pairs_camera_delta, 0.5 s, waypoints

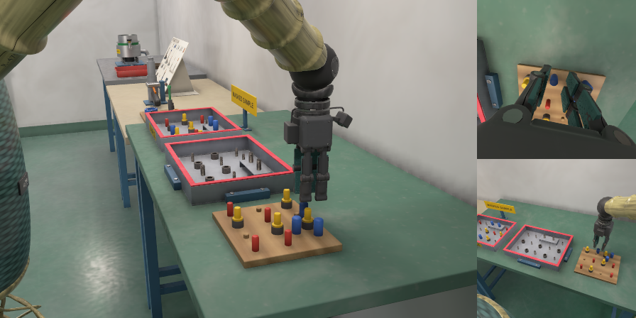R 136 55 952, 2 95 31, 15 31 -94, 31. Camera 428, -2 -95 -31

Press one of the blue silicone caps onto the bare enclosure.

position x=-1 y=+13 z=+6 rotation rx=-0.1 ry=+0.1 rz=-0.1
